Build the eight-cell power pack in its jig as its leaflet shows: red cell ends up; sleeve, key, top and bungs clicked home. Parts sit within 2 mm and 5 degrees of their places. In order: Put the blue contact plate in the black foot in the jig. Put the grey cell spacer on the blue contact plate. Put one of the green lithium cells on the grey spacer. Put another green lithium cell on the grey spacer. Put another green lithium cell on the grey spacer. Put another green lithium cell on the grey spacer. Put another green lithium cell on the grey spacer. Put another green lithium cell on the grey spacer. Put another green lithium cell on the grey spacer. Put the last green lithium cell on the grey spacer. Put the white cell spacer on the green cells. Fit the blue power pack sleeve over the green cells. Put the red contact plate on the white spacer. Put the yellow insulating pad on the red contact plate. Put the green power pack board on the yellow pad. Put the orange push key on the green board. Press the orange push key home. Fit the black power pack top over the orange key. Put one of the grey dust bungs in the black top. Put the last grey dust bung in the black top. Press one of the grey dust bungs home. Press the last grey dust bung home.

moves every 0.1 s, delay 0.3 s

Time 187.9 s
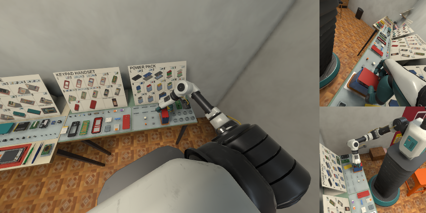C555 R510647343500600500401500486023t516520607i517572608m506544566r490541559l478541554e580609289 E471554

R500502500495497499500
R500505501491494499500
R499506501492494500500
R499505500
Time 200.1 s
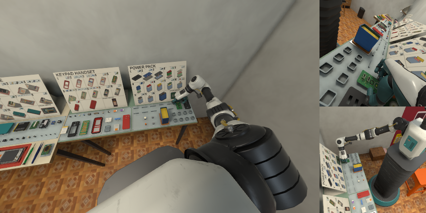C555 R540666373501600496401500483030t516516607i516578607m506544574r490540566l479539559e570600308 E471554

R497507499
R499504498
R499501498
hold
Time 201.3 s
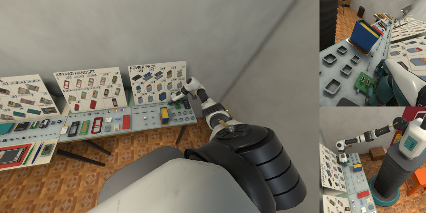C555 R532670373501600497401500483030t516516607i516578607m506544574r490540566l479539559e565602309 E471554

R510491499
R517490498t500499500
R515492498
R507495498
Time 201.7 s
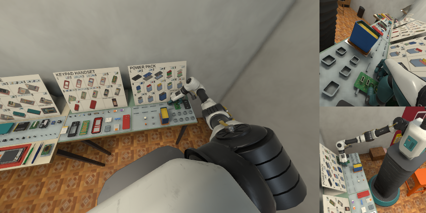C555 R532669373500600497401500483029t516517607i516578607m506544574r490540566l479539559e565602308 E471554

hold
hold
hold
R497502498500499500500
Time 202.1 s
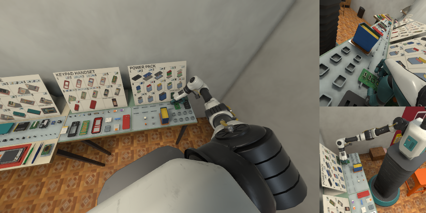C555 R537668373500600497401500483030t516516607i516578607m506544574r490540566l479539559e568601308 E471554

R496506498500498500500
R496508498
R498507499
R499505499
R500502499
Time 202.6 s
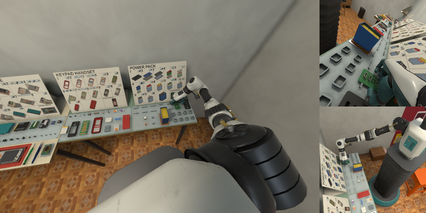C555 R536669372500600497402500482030t516516607i516578607m506544574r490540566l479539559e567601308 E471554

hold
hold
hold
Rt500499500
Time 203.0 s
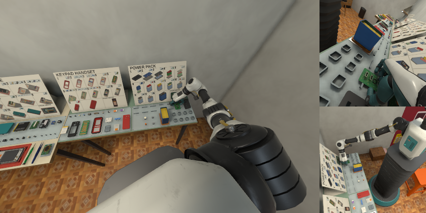C555 R536671373501600497402500482030t516516607i516578607m506544574r490540566l479539559e566602309 E471554

hold
R499498498
hold
hold
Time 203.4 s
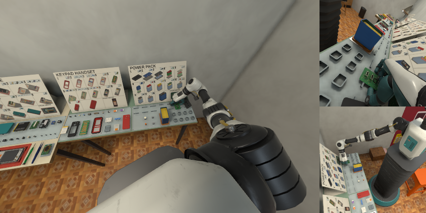C555 R536672373501600497402500482030t516516607i516578607m506544574r490540566l479539559e566601309 E471554

hold
hold
hold
hold
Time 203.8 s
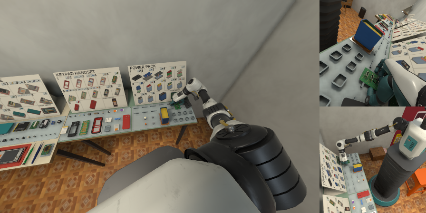C555 R536672372501600497402500482030t516516607i516578607m506544574r490540566l479539559e566602309 E471554

R499497499
R498497499
hold
R497498498
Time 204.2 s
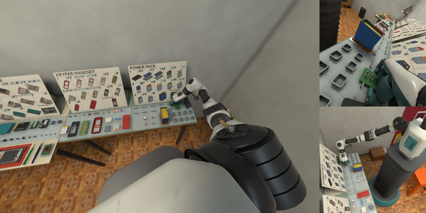C555 R536672372501600497402500482030t516516607i516578607m506544574r490540566l479539559e566602309 E471554

R497498498
R497498498
R498498498
R498499498
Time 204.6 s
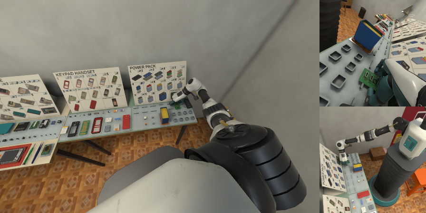C555 R535671372500600497402500482030t516516607i516578607m506544574r490540566l479539559e566602309 E471554

R498499498
R498499499
hold
hold
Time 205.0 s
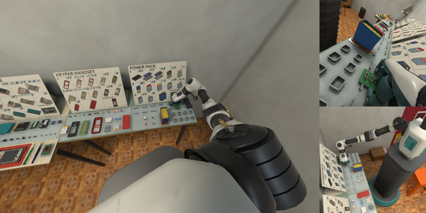C555 R535671372500600497402500482030t516516607i516578607m506544574r490540566l479539559e566602308 E471554

hold
Rt501505499i501495500
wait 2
Rt500503500i500495500
Rt500499500i500499500
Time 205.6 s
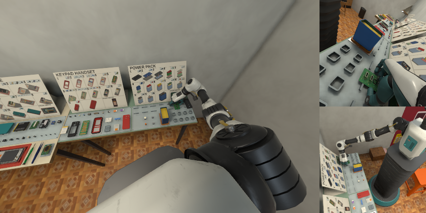C555 R534672372500600497402500482029t516516607i516578607m506544574r490540566l479539559e565602309 E471554

Rt500501500i500497499m500500498r500500498l500500498
R500498498i500498499m500500497r500500497
R499495498t500503500m500500497l500500497
R500491499i500498500m500500497r500500497
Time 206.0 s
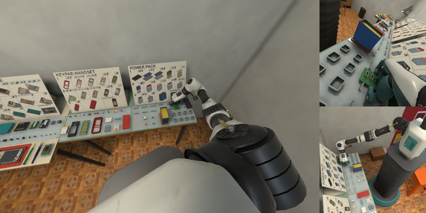C555 R534671372500600497402500482023t517520606i517573608m506544574r490540566l479539559e565602309 E471554

R499487499t500503499i500497500m500500497r500500497l500500498
R498479497m500500497l500501498
R495470494t500503499m500500497r500501498
R493460491i501496499r500501498l500501498
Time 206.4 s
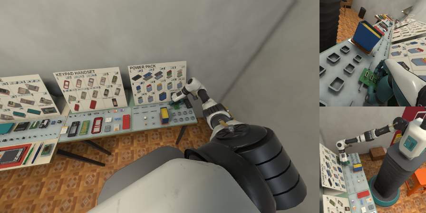C555 R534670372500600497402500482023t517520607i517573607m506544571r490540563l479539556e566602308 E471554

R492452488
R486455482
R478466473
R471481464
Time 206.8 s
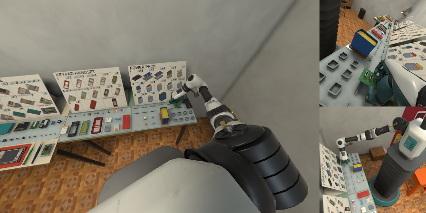C555 R533660371501600497402500482023t517521606i516573608m506544567r490541560l479540554e571602306 E471554

R467491459500501500500
R466497458
R465499458
R470500464499501501500
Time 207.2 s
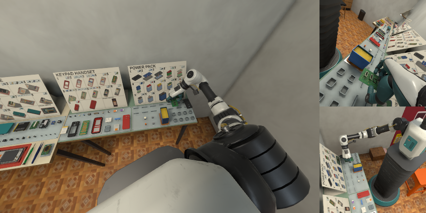C555 R526647362501600497402500482023t517521606i517573608m506544567r490541559l478540553e578602300 E471554

R477501473
R486502483
hold
hold
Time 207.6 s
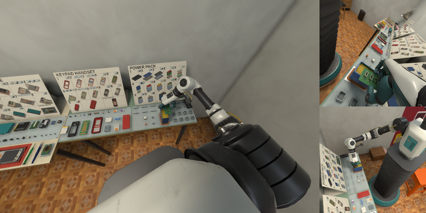C555 R513647346501600497401501483023t517521606i517573608m506544567r490541559l478540553e579607292 E471554

hold
hold
hold
hold
